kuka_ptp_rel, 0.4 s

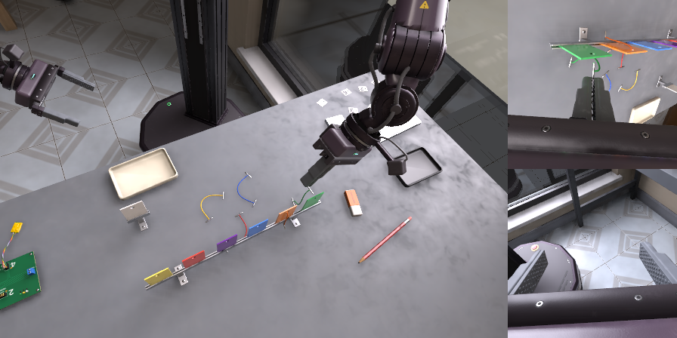R joints 68 34 -123 73 -14 47 -147, 410 -52 807, -30 80 -52, 93 36 1, 110. L joints 8 95 -49 84 -21 30 -35, 422 534 891, 44 -34 -83, 64 -53 55, 1. Torso joints 801. Camera 749 499 1410, -50 -12 -86, -38 92 9

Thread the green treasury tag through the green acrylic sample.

L: PTP_REL {A1 -0.07, A2 -0.42, A3 0.14, A4 -0.43, A5 -0.20, A6 0.01, A7 -0.33}
L: GRIP(3.1)
